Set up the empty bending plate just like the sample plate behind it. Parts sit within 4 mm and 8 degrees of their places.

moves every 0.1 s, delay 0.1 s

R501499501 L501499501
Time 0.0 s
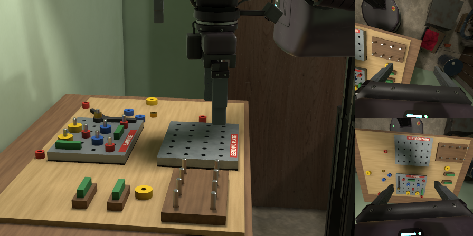C519 R488547561500600500504500400110e544458623 L513568455500600500504500400110e586479467

B499504498
B496513492
R502500500 B491524483
B488535476
B486542472
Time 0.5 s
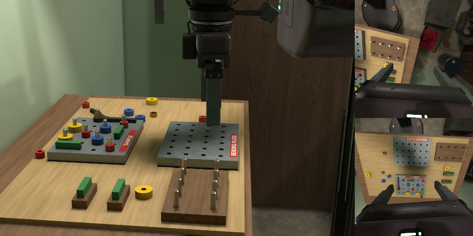C519 R490547559500600500501500400110e547458619 L511567452500600500501500400110e585479462

B485545470
L501500500 B485544471
B487539474
B490530479
B493519486
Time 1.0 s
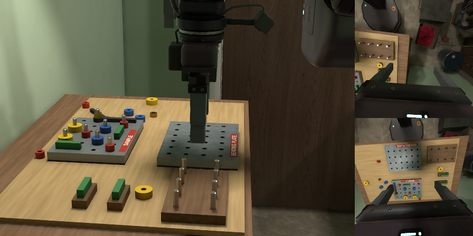C519 R496547545500600501490501400110e559458601 L506568437500600501490501400110e580479441

B497508494
hold
hold
hold
hold
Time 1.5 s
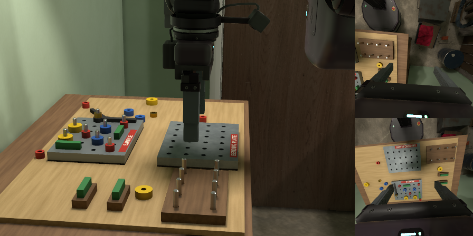C519 R496547546500600500488500401110e561458598 L505567437500600500488500401110e578479437

hold
hold
hold
hold
R502503509500501500500
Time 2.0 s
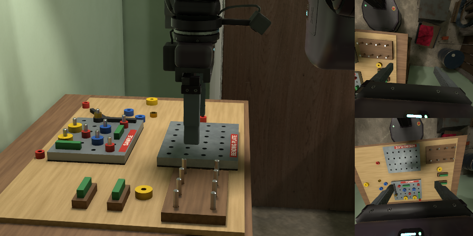C519 R497547545500600500488500401110e561458597 L505568436500600500489500401110e578479436

R503507516499504500500
R504513528499515500500
R505519539500527500500
R505522545500533500500e489505534
R505523547500535500500e483511543
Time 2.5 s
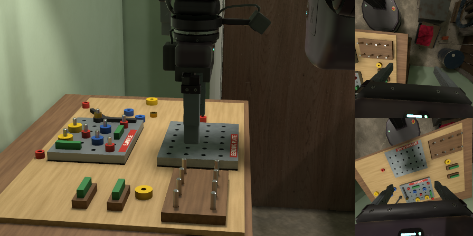C519 R498554558500600500461500408110e560458606 L505568436500600500488500401110e578479436

R505523548500536500500e480518548
R505524548501536500500e483522548
R506523547501535500500e487525546
R506523546500535500500e490527546 L502499500
R506523547500535500500e494529544
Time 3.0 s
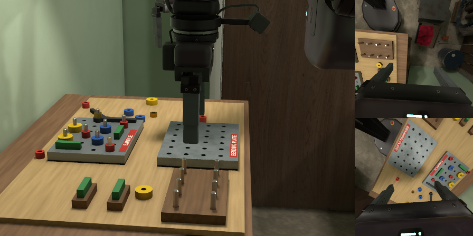C519 R500567584500600499411500453110e553467632 L505568436500600500488500401110e578479436

R505523547501535500500e498531542
R505523548501535500500e503530539
R505523547500535500500e506531537
R506523547500535500500e510529533
R506524547501535500500
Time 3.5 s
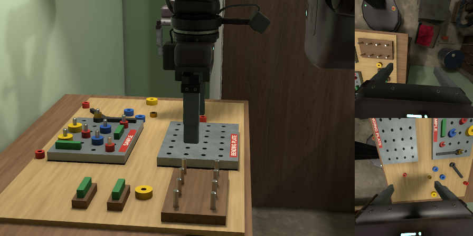C519 R503580610500600499402500519110e554484656 L505568436500600500488500401110e578479436

R505524547501535500500
R505523546500535500500
R505524546500535500500
R505524545501534501500e516528520
R505523539501530501500
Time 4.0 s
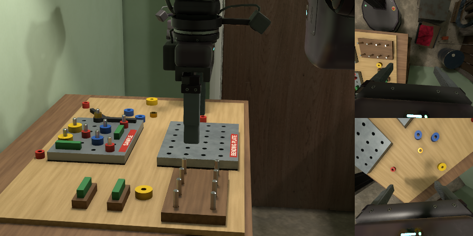C519 R506594635500600500436500576110e564497671 L505568436500600500488500401110e578479436

R504522531500524500500
R502517518500513500500
R501512507
hold
R501501499
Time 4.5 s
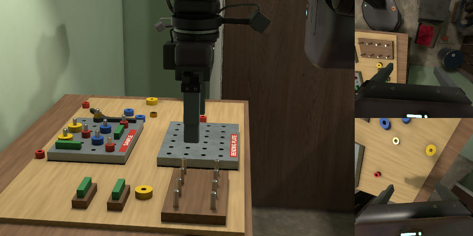C519 R507604646500600500460500592110e569506676 L505568436500600500488500401110e578479436

hold
hold
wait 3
R502499500
hold
hold
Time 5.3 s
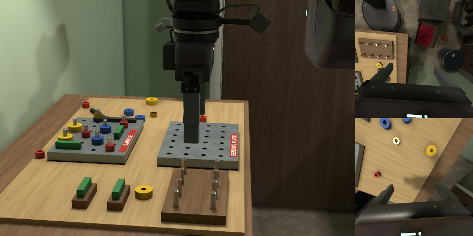C519 R507604646500600500460500592110e569506676 L505568436500600500488500401110e578479436

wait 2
L502500500
L504502500501501500500
L505505501502502501500
L506507502503503501500e504510493
L508509502504503501500e505513491
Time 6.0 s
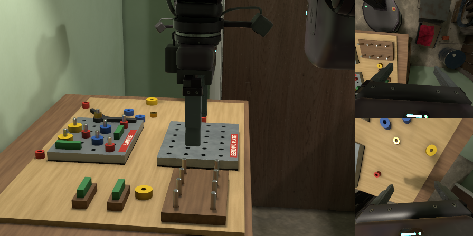C519 R507604646500600500460500592110e569506676 L506569436500600502487502401110e579480436

L509511503505504501500e506514491
L509514506506505501500e506516490
L509516510506507501500e506520489
L508518514507509502500e505523488
L507519518508510502500e505525488
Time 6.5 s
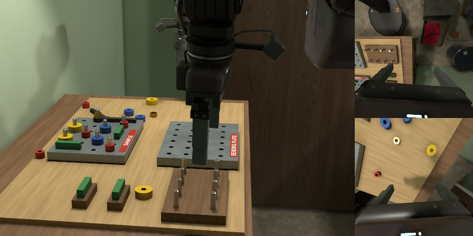C519 R507604646500600500460500592110e569506676 L510576439499599512478511403110e584488430

L506520522508512503500e502527489
R501499501500501500500 L505521527508514503500e500530489
L503520533509516504500e496531490
L501519538509517504500e494533490
L500517542508519505500e490533492
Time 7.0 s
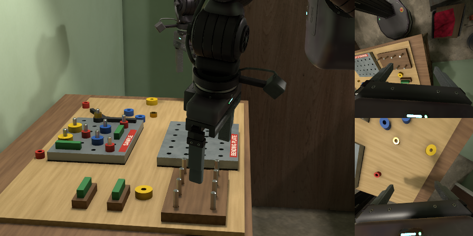C519 R507603646500600500461500592110e569506676 L512588452498596528454524414110e586503424

L499515545508522506500e484532495
L498512548507524507500e480531496
R501500500e499503500 L499509550506525507500e476527497
L500505549505526508500e473522501
L501503548504528509500
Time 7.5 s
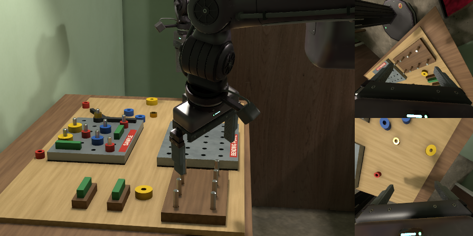C519 R507603646500600500460500592110e569507676 L511595477503591541421527445110e577519422

L502500546503529509500
L504500543502529509500e468512506
Re497497498 L504498538501528510500e468502508
L505497532499528510500e468497509
L506496528497530511500e467494511
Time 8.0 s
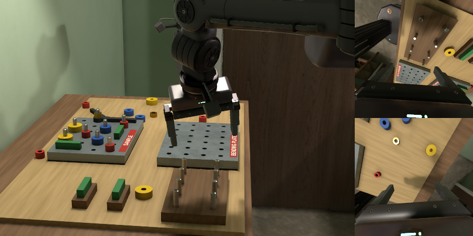C519 R507604646500600500461500592110e569506676 L512596501510590542401514495110e562526425

Re498500499 L506496522495528511500e469489513
L506497516494526509500e471486512
L505497510494524509500e476485513
L504497505493523508500e478481513
L503497501493521508500e482479513
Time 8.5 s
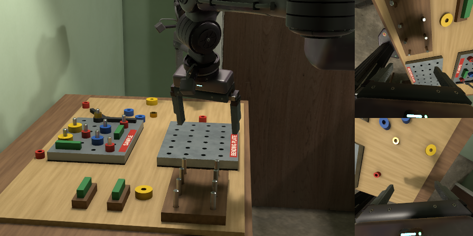C519 R507604646500600500461500592110e569507676 L515595512511596527411497546110e547520431

L502497498493519507500e485480513
L502497496492517506500e486482512
L500497494492515506500e489483510
L499497493493513505500e492483509
L500497493494510504500e494484509
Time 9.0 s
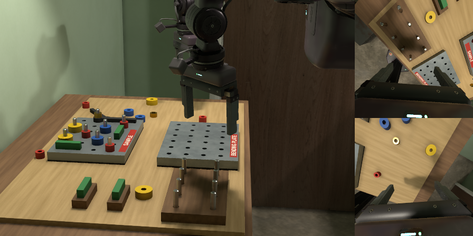C519 R507604646500600500461500592110e569506676 L515594511505599510433496575110e539509438

L500498493495508503500e495488508
L500498494496507503500e497489506
L500498495497505502500
L500498497498503501500
hold
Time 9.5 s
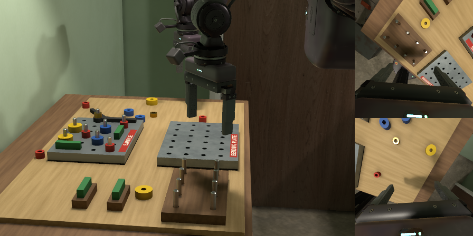C519 R507604646500600500461500592110e569506676 L515593508500600501446499584110e538503441

hold
L501500499
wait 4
L502499499
hold
hold
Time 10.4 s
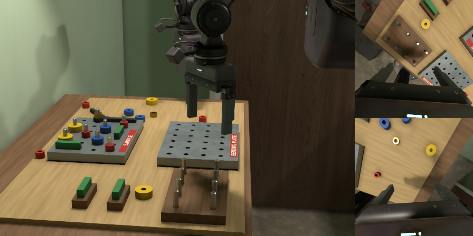C519 R507604646500600500461500592110e569506676 L515593507500600500447500584110e538503441

L504504502500500500460
L507510505500500500460
L510519508500500500460
L512526510
L510529507
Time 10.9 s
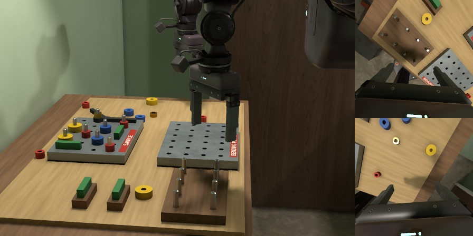C519 R507604646500600500461500592110e569506676 L518599510500600500446500584102e535504442

L506526504500500501460e488508509
L504518501501500501460
L502510500501500500460
L501505499500500500473
hold
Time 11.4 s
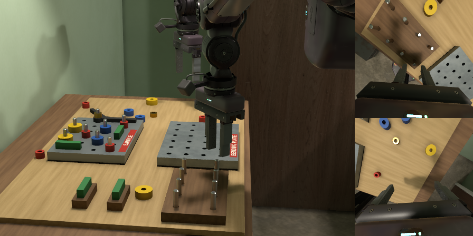C519 R507604646500600500461500592110e569506676 L520609512500600500446500584030e530508446

hold
hold
L501505500
L501512501
L501517500e494513503
L501519499e496518500
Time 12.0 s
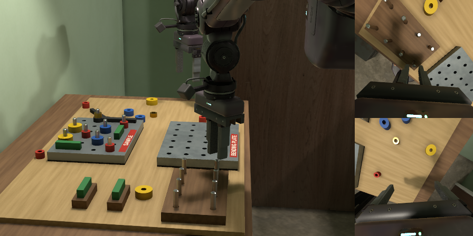C519 R507604646500600500461500592110e569506676 L520612512500600500447500585025e529510447

L501516499e497515500
L501511500
L501506500
hold
hold
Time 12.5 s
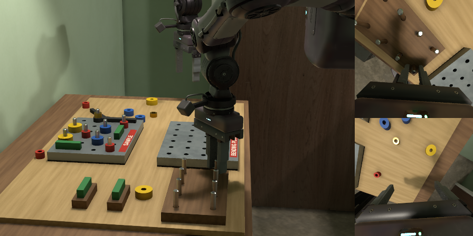C519 R507604646500600500461500592110e569506676 L520620512500600500447500585025e527516447

L501499499500500500476
hold
hold
hold
hold
hold
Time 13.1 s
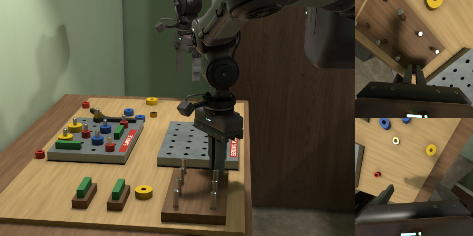C519 R507604646500600500461500592110e569506676 L520620512500600500447500585009e527516447

L501498500
L501492500
L501484500
L501476500
L500472504
